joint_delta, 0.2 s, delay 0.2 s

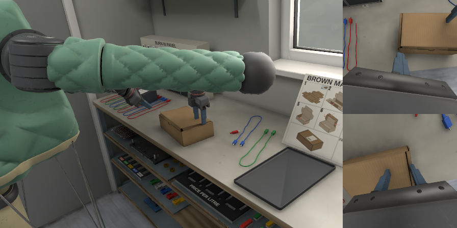R joints 77 35 -100 104 -105 73 -96, 720 -74 92, 1 4 -100, -22 -98 -4, 53. L joints 38 52 -68 135 15 -81 52, 606 159 141, 65 -7 -76, -33 -92 -20, 0. Torso joints 779. Base. Camera -112 -1029 699, 53 74 -41, 77 -62 -13

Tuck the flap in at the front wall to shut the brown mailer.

R515473477491504564521483 L523622466512397552365524 B500500500
